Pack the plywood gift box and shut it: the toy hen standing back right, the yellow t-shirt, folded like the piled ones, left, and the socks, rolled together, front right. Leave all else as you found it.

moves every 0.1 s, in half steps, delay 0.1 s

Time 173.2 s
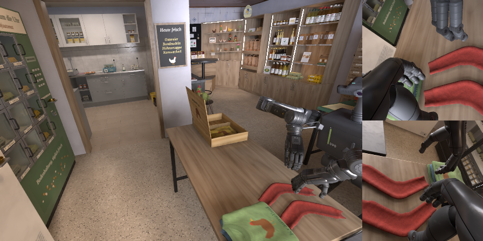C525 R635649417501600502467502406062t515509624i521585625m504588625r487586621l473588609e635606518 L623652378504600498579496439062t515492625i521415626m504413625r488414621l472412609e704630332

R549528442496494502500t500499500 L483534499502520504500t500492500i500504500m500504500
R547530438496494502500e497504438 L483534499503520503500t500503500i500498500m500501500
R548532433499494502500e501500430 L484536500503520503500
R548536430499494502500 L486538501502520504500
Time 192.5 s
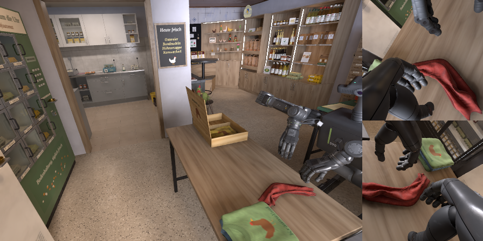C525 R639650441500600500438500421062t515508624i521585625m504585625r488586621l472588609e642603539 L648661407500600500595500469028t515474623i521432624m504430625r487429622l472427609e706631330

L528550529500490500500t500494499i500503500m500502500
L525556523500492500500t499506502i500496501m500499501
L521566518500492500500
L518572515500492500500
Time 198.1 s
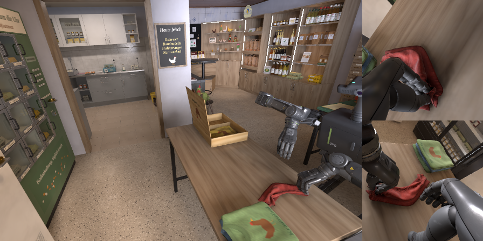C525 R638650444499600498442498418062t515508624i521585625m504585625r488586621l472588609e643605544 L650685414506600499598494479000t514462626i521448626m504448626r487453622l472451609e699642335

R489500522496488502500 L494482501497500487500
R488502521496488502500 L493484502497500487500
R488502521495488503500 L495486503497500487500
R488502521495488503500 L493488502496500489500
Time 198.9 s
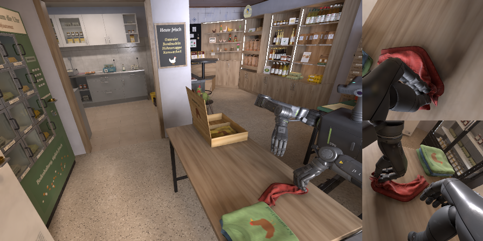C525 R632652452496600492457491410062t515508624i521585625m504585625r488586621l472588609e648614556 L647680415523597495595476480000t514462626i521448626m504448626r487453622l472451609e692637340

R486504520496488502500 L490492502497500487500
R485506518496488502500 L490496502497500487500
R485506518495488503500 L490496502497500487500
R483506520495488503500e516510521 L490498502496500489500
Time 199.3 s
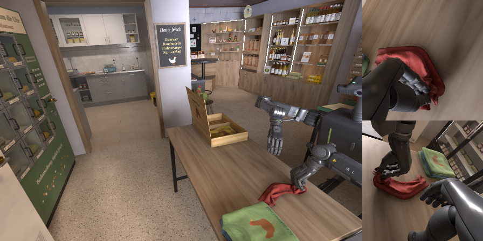C525 R628653456496599488465488407062t515508624i521585625m504585625r488586621l472588609e651618561 L645679415532595494593468480000t514462626i521448626m504448626r487453622l472451609e688636344

R483504520495490503500e516510521 L489498504498500490500
R485504518496490502500 L489500504499500489500
R485508518494490501500 L489500501497500487500
R483510517494490501500 L489500501497500487500
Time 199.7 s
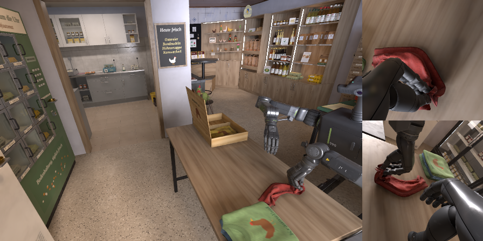C525 R625655460496599484472484405062t515508624i521585625m504585625r488586621l472588609e653620565 L642679416539592492590460481000t514462626i521448626m504448626r487453622l472451609e685635347

R482512519493490502500 L487498503496500489500
R482512519493490502500 L489498504497500487500
R479514519490490502500 L490498502497500487500
R479514516492490501500 L490500502497500487500
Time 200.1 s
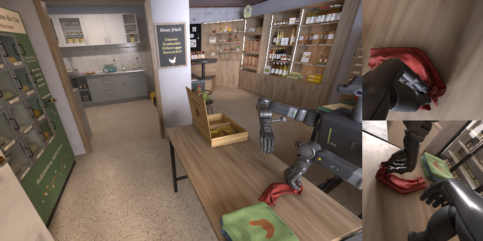C525 R620657463496598479479478405062t515508624i521585625m504585625r488586621l472588609e656624568 L640679416547588490586452482000t514462626i521448626m504448626r487453622l472451609e682635351

R479518516493490502500 L489500501496500489500
R479518516493490502500 L490504502496500489500
R477518518493490502500 L492506501497500487500
R476518516493490502500 L492508501497500487500
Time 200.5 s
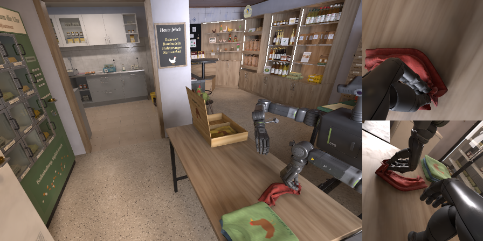C525 R616661467497596473486473405062t515508624i521585625m504585625r488586621l472588609e657628569 L638680417555583488581444483000t514462626i521448626m504448626r487453622l472451609e679635355

R477518515493492502500 L492508501499500489500
R483516511493492502500 L494508501499500492500
R488510508496494502500 L497506500498500493500
R495506503
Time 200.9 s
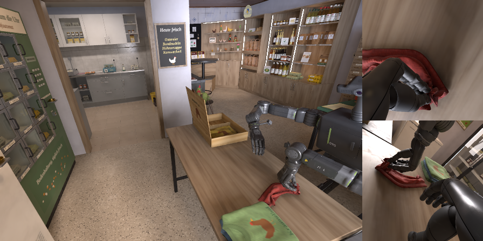C525 R611665469497595469491469405062t515508624i521585625m504585625r488586621l472588609e657631570 L636682417560579488577438484000t514462626i521448626m504448626r487453622l472451609e677635358

R499500502
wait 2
L501498498
hold
R503498497 L501498496
L501498496
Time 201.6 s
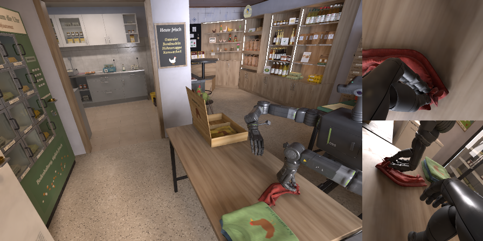C525 R611665470497595469491469405062t515508624i521585625m504585625r488586621l472588609e657631569 L636682417561578487577438484000t514462626i521448626m504448626r487453622l472451609e676635358

hold
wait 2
Lt503475490i499513495m500505497r500498500l500498500
Lt502489495i500502498m500497499r499490501l499493501
R503496497 Lt501506498i500489499m500489499r499485500l499483501
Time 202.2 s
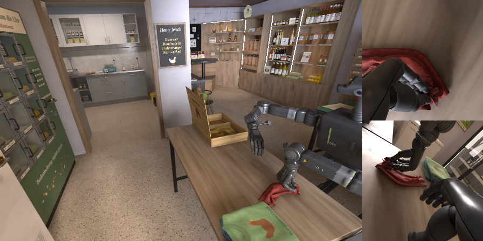C525 R611665469497595469491469405062t515508624i521585625m504585625r488586621l472588609e657631569 L636682417561578487577438484000t514462626i522448626m504448625r487452622l472450609e676635358

Lt501513499i499485499m500486500r500485500l500481500
Lt501515500i499485499m500486500r501491499
Li499492500m500493501r501492500
Lt500503500i500498500m500498500
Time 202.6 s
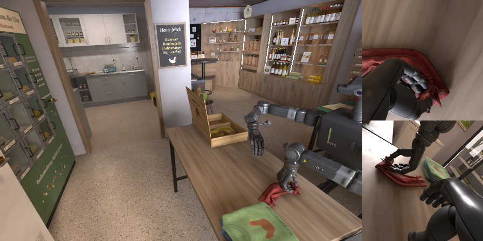C525 R611665469497595469491469405062t515508624i521585625m504585625r488586621l472588609e657631569 L636682417561578487577438484025t515473624i521433625m504433625r487436622l472431610e676635358

Lr500497500
hold
L501496498
Lt500499500
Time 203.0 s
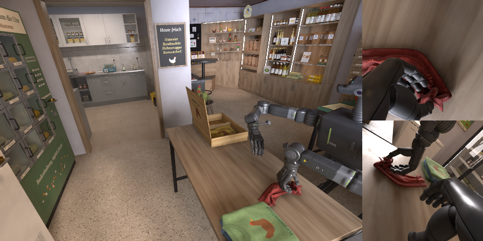C525 R611665469497595469491469405062t515508624i521585625m504585625r488586621l472588609e657631569 L636682417561578487577438484027t515474624i521432625m504432625r487432622l472430609e676635358

Lt500497500i500501500r500504500l500504500
L503496500t500493499i500503500m500502500r500505500l500505500
Lt500491498i500504499
Lt500494499m500502500r500503500l501503500
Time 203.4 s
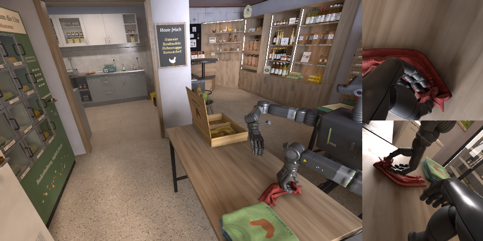C525 R611665469497595469491469405062t515508624i521585625m504585625r488586621l472588609e657631569 L636681417561578487577438484021t515470624i521434625m504433625r487436622l472434610e676635358

Lt500498500i500501500r500502500
Lt500502501l500502500
Lm500501500r500502500
Ll500502500
Lt500502500
L501498498
L496490499t500504500i500497500m500498500r500496500l500496500
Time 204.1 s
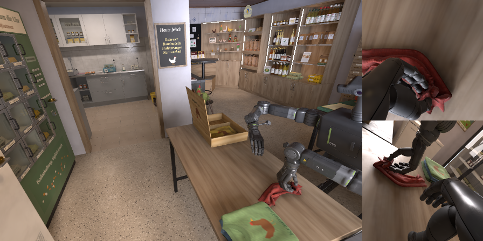C525 R611665469497595469491469405062t515508624i521585625m504585625r488586621l472588609e657631569 L636681417561578487577438484018t515469624i521436625m504435625r487440622l473438609e676635358

L489482501t500509501i500492501m500492501r500490500l500490500
R503498500 L485474503t500513501i500489501m500489501r500489500l500488500
L485472503i500491500m500491500r500490500l501489500e491480514
L490476502502500504500r500492500l500492500e496482505
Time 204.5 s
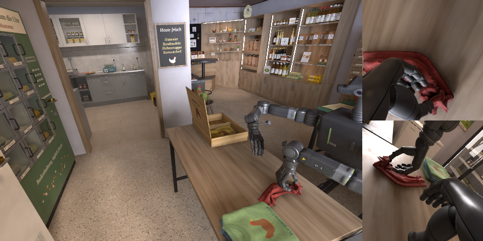C525 R611665469497595469491469405062t515508624i521585625m504585625r488586621l472588609e657631569 L633678417561578487577438484037t515479625i521427626m504427626r487430622l472428610e675633361

L497484500502500507500
L503488497502500510500r500497500
L504488498503500513500
L504488498504500514500
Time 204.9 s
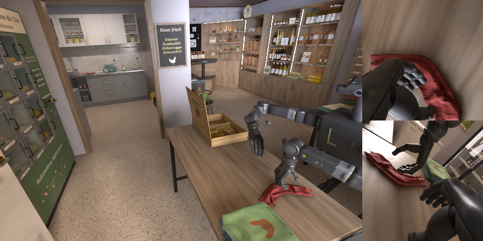C525 R611665469497595469491469405062t515508624i521585625m504585625r488586621l472588609e657631569 L632675417557581488580442483044t515483625i521424625m504424625r487424622l472422610e676631359

L504488498503500513500
L505490497503500513500
L506490499503500513500
L505490497503500513500
